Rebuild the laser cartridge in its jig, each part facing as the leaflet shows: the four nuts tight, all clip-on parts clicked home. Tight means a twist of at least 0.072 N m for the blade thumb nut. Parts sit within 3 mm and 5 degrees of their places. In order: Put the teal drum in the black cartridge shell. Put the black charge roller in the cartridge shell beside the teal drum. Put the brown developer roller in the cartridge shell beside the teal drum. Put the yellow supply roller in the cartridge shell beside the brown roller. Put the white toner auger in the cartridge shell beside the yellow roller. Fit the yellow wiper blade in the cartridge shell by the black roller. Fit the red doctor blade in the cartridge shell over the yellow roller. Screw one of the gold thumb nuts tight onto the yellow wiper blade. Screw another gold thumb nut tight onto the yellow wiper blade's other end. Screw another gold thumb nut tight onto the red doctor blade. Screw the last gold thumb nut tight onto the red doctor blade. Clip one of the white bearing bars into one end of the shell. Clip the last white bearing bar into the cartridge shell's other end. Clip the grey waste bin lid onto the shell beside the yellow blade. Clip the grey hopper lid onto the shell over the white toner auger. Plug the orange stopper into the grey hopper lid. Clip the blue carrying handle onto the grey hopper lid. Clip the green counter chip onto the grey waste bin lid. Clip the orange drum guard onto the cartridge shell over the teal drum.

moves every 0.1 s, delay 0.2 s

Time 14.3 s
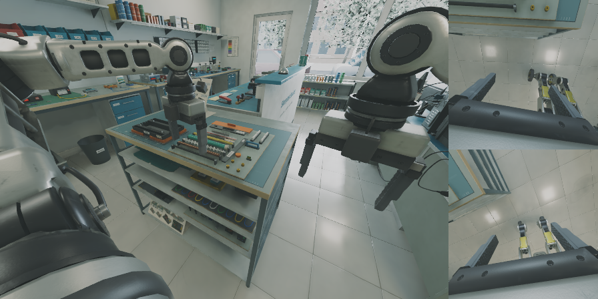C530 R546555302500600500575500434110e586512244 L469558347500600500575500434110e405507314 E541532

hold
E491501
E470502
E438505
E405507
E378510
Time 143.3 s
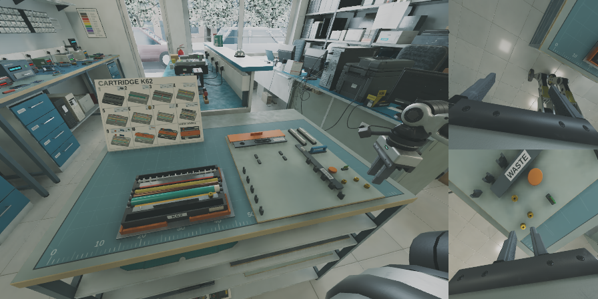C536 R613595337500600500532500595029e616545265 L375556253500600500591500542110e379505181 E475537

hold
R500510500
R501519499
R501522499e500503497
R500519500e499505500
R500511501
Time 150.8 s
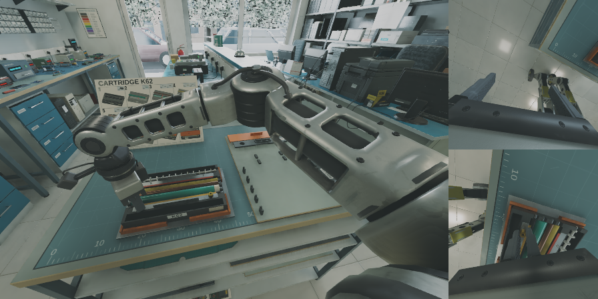C536 R438594311500600500451500587013e508523319 L375556253500600500591500542110e379505181 E475537

R499501501500555500500e497493497
R499501501500555500500
R499501501500555500500
R500501501500555500500e497493497
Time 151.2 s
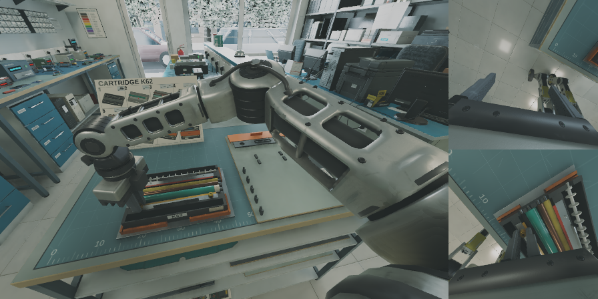C536 R438595311500600500530500595013e507520318 L374556253500600500591500542110e379505181 E475537

R500501501500555500500
R500501501500555500500
R500501501500555500500e497492496
R500501501500555500500
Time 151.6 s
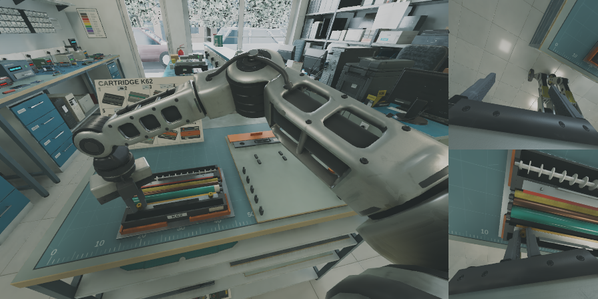C535 R438594311500600500590500543013e507518317 L375556253500600500591500542110e379505181 E475537

R500501502501555500500
R500501502501555500500e496491495
R500501501500555500500
R500501501500555500500e496488493
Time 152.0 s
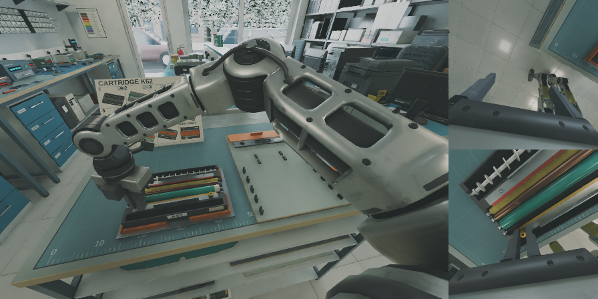C536 R438594311500600500593500463013e505514315 L375556253500600500591500542110e379505181 E475537

R500501501501551500500
R500501501501532500500
hold
hold
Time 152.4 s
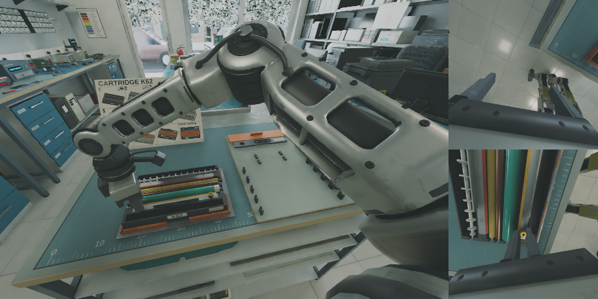C535 R438595311500600500542500409013e504510312 L374556253500600500591500542110e379505181 E475537

hold
R500501501500500500510
R500501501500500500507
hold
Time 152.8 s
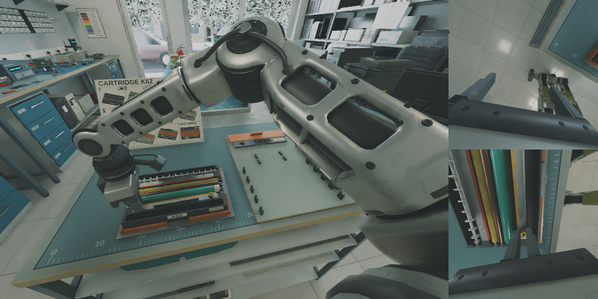C536 R438595311500600500538500407014e504510312 L375556253500600500591500542110e379505181 E475537

R500500500
R500500500500487500500
R500500500500465500500
R500500500500450500500e503508505
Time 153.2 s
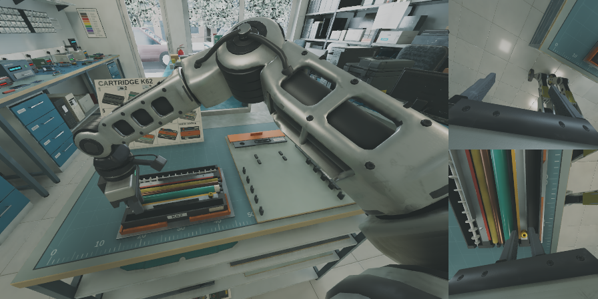C536 R438595311500600500540500408023e504511313 L375556253500600500591500542110e379505181 E475537

R500500500500446500500
R500500500500446500500
R500501500500445500500e502508504
R500500500500445500500
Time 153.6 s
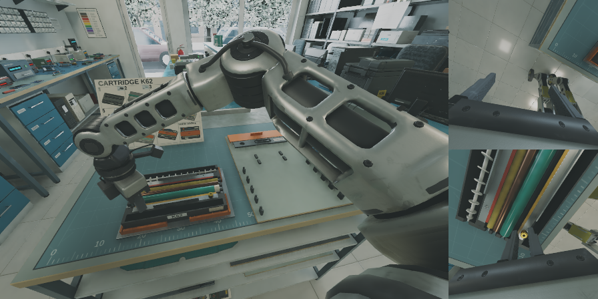C536 R438595311500600500591500458020e506515315 L375556253500600500591500542110e379505181 E475537

R500500499500446500500
R501500500500446500500e502506503
R500500500500445500500
R500500500501445500500
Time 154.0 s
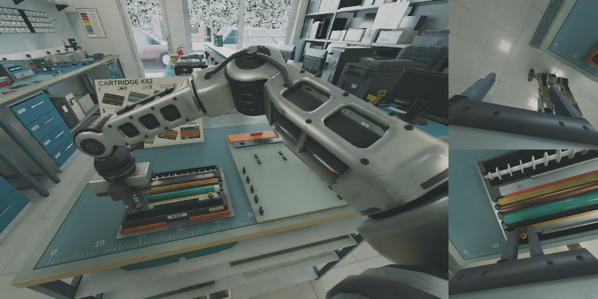C536 R438595311500600500593500538020e507518317 L375556253500600500591500542110e379505181 E475537

R500501501501445500500
R500500500500445499500e500506501
R500500500500446499500
R499500500500446500500e500504501
